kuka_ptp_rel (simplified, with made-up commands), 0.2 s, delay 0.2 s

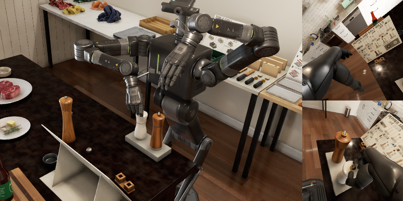R joints 90 32 -91 132 63 -59 67, 290 43 172, -18 18 -97, 69 72 0, 14, tips 18 26 106, 17 67 108, 6 44 69, -10 41 61, -21 40 55. L joints -4 136 36 100 121 -72 35, 398 279 491, 0 0 -100, -100 0 0, 96, tips 15 12 123, 21 -106 124, 4 -106 125, -13 -107 122, -28 -104 102. Torso joints 381. Base. Camera 1270 932 1056, -65 -56 -52, -68 73 7

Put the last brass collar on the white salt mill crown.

R: PTP_REL {A1 0.89, A2 0.27, A3 0.17, A4 -0.01, A5 1.12, A6 0.15, A7 -0.28}
R: GRIP(17.8)
R: SET_thumb({thumb_x -0.7, thumb_y 1.6, thumb_z -0.2})
R: SET_index({index_x 0.7, index_y -3.1, index_z -1.3})
R: SET_ring({ring_x 0.0, ring_y 0.7, ring_z 1.2})
R: SET_little({little_x -0.1, little_y 0.1, little_z 1.4})
L: PTP_REL {A1 0.00, A2 0.07, A3 0.07, A4 -0.19, A5 0.10, A6 -0.12, A7 -0.10}
SET_torso({t1 -1.1})
